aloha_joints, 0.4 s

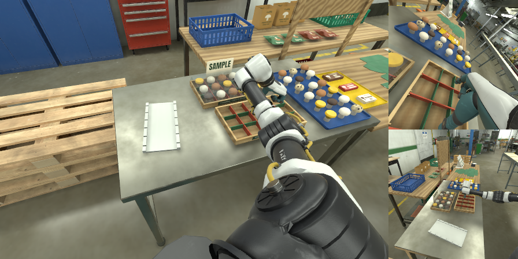R joints 30 54 51 6 -94 92, 311 -766 938, -2 -4 -100, -56 -82 4, 71, tips 15 -12 123, 16 105 124, 6 43 78, -10 40 66, -21 39 60. Torso joints 369. Base. Head -43 46. Camera 61 -62 1471, 49 -47 -73, -68 -73 1
[0.516, 0.936, 0.893, 0.098, -1.645, 1.601, 0.74, 0.015, -0.012, 0.123, 0.016, 0.105, 0.124, 0.006, 0.043, 0.078, -0.010, 0.040, 0.066, -0.021, 0.039, 0.060, 0.369, 0.000, 0.000, 0.000, -0.751, 0.800]

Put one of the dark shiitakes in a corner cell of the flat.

[0.520, 0.935, 0.884, 0.095, -1.639, 1.598, 0.75, 0.015, -0.012, 0.123, 0.015, 0.106, 0.123, 0.006, 0.044, 0.075, -0.010, 0.040, 0.066, -0.021, 0.039, 0.059, 0.369, -0.001, -0.004, -0.002, -0.748, 0.800]
